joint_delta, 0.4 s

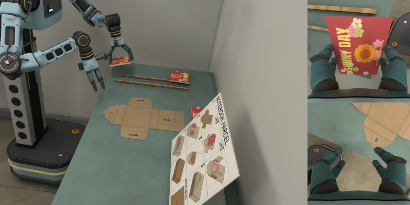R joints 4 42 -18 129 -148 96 -83, 418 -242 108, 32 0 -95, 48 -86 16, 71, tips 19 -44 131, 19 43 131, -19 43 131, -19 -43 131. L joints 25 31 -45 115 -147 93 -118, 446 108 87, 27 -11 -96, -95 -20 -25, 109, tips 19 62 131, 19 -63 131, -19 -63 131, -19 62 131. Torso joints 710. Base. Camera 800 -1404 801, -8 84 -54, 98 15 9

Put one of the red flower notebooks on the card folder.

R501500500500500501500501t500500500i500500500m500500500r500500500 L469543400676471542771485t500482503i500531504m500531504r500470504 B500500500
